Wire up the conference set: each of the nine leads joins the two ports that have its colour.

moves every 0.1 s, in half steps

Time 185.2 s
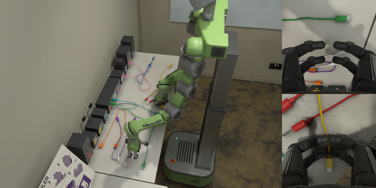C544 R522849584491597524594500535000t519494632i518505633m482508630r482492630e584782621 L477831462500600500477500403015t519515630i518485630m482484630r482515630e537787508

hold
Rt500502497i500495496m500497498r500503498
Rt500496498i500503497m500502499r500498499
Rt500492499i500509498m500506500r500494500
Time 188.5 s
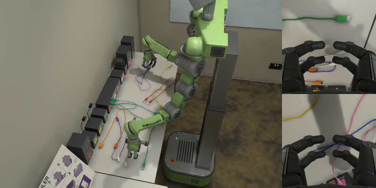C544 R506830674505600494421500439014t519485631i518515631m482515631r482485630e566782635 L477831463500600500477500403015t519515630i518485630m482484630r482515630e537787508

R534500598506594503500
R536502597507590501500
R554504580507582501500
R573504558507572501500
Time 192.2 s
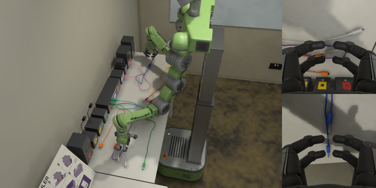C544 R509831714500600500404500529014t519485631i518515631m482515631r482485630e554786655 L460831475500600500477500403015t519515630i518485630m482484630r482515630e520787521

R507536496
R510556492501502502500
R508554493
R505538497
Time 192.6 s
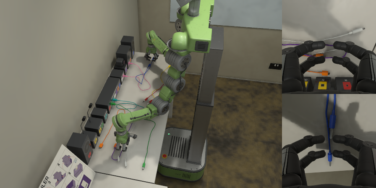C544 R510842713500600500405500530014t519485631i518515631m482515631r482485630e556789652 L460831476500600500477500403015t519515630i518485630m482484630r482515630e520787521

R504520500
R503506501
hold
hold
hold
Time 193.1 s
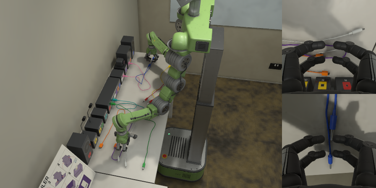C544 R510844713499600500405499530014t519485631i518515631m482515631r482485630e556790652 L460831476500600500477500403015t519515630i518485630m482484630r482515630e520787521

hold
hold
hold
hold
R504504516499498498500
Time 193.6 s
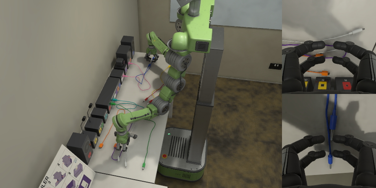C544 R510844713500600500404499530014t519485631i518515631m482515631r482485630e556790652 L460831476500600500477500403015t519515630i518485630m482484630r482515630e520787521

R508510530
R508516530
R506522524 L501498502
R504524516
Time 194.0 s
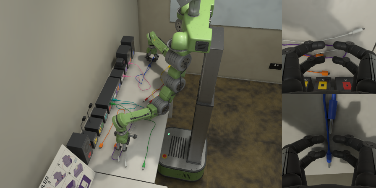C544 R511847719500600500404500529014t519485631i518515631m482515631r482485630e554789656 L460831476500600500477500403015t519515630i518485630m482484630r482515630e520787521

R504522507
R503512501
hold
hold
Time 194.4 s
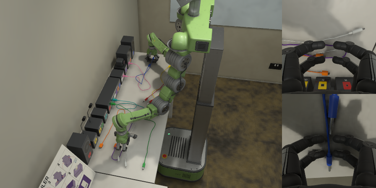C544 R512850720500600500404500529014t519485631i518515631m482515631r482485630e554789656 L460831476500600500477500403015t519515630i518485630m482484630r482515630e520787521

hold
Rt500503500i500497500m500497500r500502500
Rt500506500i500495500m500495500r500505500
Ri500495500m500495500
Rt500504500i500495500m500495500r500505500
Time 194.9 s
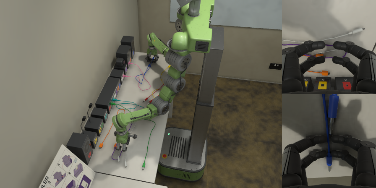C544 R512850720500600500404500529006t519490631i518511631m482511631r482488630e554790656 L460831476500600500477500403015t519515630i518485630m482484630r482515630e520787521

Rt500503500i500495500m500495500r500505500
Rt500503500i500495500m500495500r500505500
Rt500504500i500495500m500500499r500499500
Rt500505499i500494499r500499499
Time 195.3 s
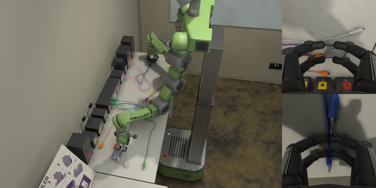C544 R512850720500600500404500529000t519492632i518508632m482509632r482490631e554790656 L460831476500600500477500403015t519515630i518485630m482484630r482515630e520787521

Rt500505499i500493499
Rt500504496i500493495m500493497r500507497
Rt500510492i500484488m500484491r500517491
R503500501t500516486i500476479m500476483r500524483
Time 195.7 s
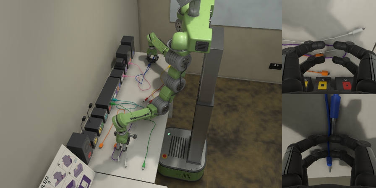C544 R512850720500600500404500529000t519493631i518507632m482508630r482491630e554790656 L460831476500600500477500403015t519515630i518485630m482484630r482515630e520787521

Rt500515488i500478482m500479485r500521485
Rt500511492i500482488m500484490r500516490
Rt500508494i500486491m500488493r500512493
hold
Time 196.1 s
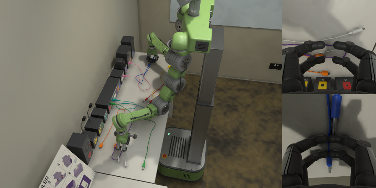C544 R512850720500600500404500529000t519493631i518507631m482507630r482492630e554789656 L460831476500600500477500403015t519515630i518485630m482484630r482515630e520787521

Rm500488493
hold
hold
R500490500
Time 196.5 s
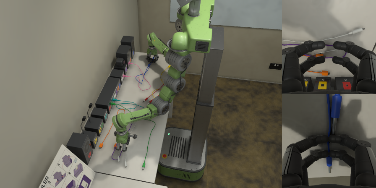C544 R512850720500600500404500529000t519493631i518507631m482507630r482491630e554789656 L460831476500600500477500403015t519515630i518485630m482484630r482515630e520787521

R500482500
R503470501
R503466501
R503476501
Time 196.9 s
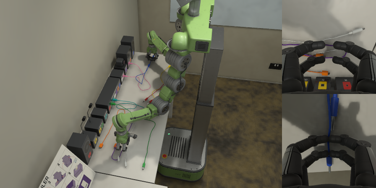C544 R512846720500600500404500529000t519493631i518507631m482507630r482491630e554789656 L460831476500600500477500403015t519515630i518485630m482484630r482515630e520787521

hold
hold
hold
R497472495500498500500
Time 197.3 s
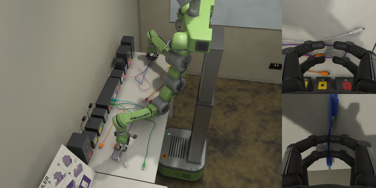C544 R512844720500600500404500529000t519493631i518507631m482507630r482491630e554789656 L460831476500600500477500403015t519515630i518485630m482484630r482515630e520787521

R489446484500494500500
R471438464498484501500t500510493i500485490m500487492r500514492
R455446445497470499500t500512492i500483488m500484490r500516490
R444466428497462499500t500513491i500480486m500482488r500518488
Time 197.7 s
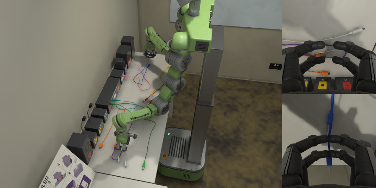C544 R506832713500600500401500517000t519493631i518507631m482507630r482492630e553786655 L460831476500600500477500403015t519515630i518485630m482484630r482515630e520787521

R440488417498458501500t500515490i500478484m500480486r500520486
R441498414498454501500t500516488i500476481m500478483r500523483
R442500413498452501500t500517486i500474479m500476481r500525481
R449500412497454499500
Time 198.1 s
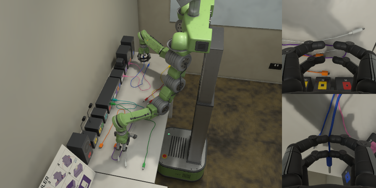C544 R492831694501600499401501483000t519493631i518507631m482507630r482492630e551786649 L460831476500600500477500403015t519515630i518485630m482484630r482515630e520787521

R452500410497454499500t500515488i500476482m500478484r500522484
R457500407497452502500t499513490i500480485m500481487r500519487
R466500402497452502500t499511493i500483489m500485491r500515491
R483498400497452499500t500508495i500487492m500488494r500512494
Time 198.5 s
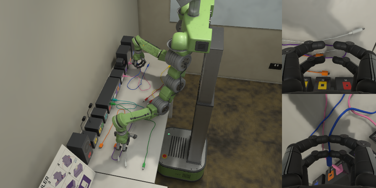C544 R482831674502600499414501449000t518493631i518506631m482507630r482492630e549786644 L460831476500600500477500403015t519515630i518485630m482484630r482515630e520787521

R498498398497454499500t500505497i500491495m500492496r500508496
R511500397497456499500i500492495m500493496r500507496
R523500398497458499500t500506496i500491494m500492495r500508495
R528498398497458499500t500507496i500490494m500491495r500509495
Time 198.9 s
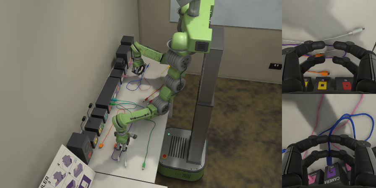C544 R483831651503600499436501424000t519493631i518506631m482507631r482491631e555786638 L460831476500600500477500403015t519515630i518485630m482484630r482515630e520787521

R526500399497460499500i500489493m500490494r500510494
R515500400497460499500t500507495m500489493r500511493
R502504401497460499500t500508495i500488492r500512493
R480518415497464499500t500509494i500487491m500488492r500512492
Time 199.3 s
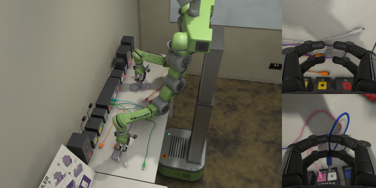C544 R486831629504600500462501408000t519493631i518507631m482507631r482491631e558787635 L460831476500600500477500403015t519515630i518485630m482484630r482515630e520787521

R464536435497468499500i500486491m500487492r500513492
R459546468497482499500t500510493i500485490m500486491r500514491
R465544494r500515491
R481526506t500511493i500484489m500485490r500515490
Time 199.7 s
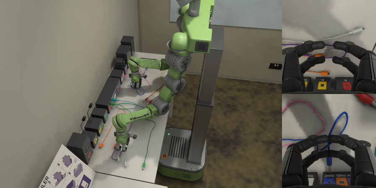C544 R478840620506600500476501403000t519493631i518507631m482507631r482491631e550788633 L459832475500600500477500403015t519515630i518485630m482484630r482515630e520787521

R494508506t499511492i500483488m500484489r500516489
R502500503499500503500t499512492i500482488m500483489r500517489
Rt500510493i500484489m500485490r500515490
Rt500508494i500487491m500488492r500513492
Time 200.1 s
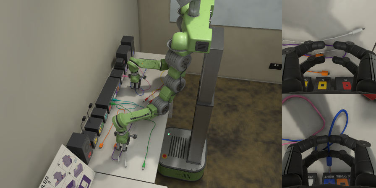C544 R477841621505600499476500403000t518493631i518506631m482507631r482492631e550789633 L460831476500600500477500403015t519515630i518485630m482484630r482515630e520787521

hold
hold
hold
R495480503
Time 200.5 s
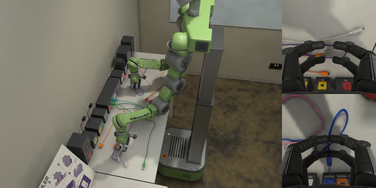C544 R477841621505600499476500403000t518493631i518506631m482507631r482491631e550789633 L459832476500600500477500403015t519515630i518485630m482484630r482515630e520787521

R483466507
R463486512
R448512513
R450520512t500509494i500485491m500486491r500514491
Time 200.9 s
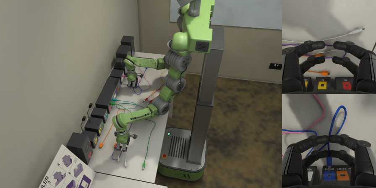C544 R470839623505600499476500403000t518493631i518506631m482507631r482491631e542787632 L460831476500600500477500403015t519515630i518485630m482484630r482515630e520787521

R460514511t500511492i500483488m500484489r500516489
R479506507t500513491i500481486m500482487r500519487
R497502504499500503500t500512492i500481487m500483488r500518488
Rt500508494i500486491m500488492r500513492
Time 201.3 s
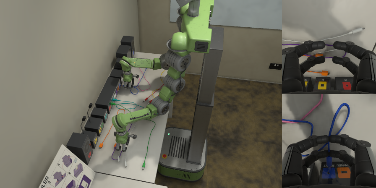C544 R464841624505600499476500403000t518493631i518507631m482507631r482492631e537786632 L459832476500600500477500403015t519515630i518485630m482484630r482515630e520787521

hold
hold
hold
hold
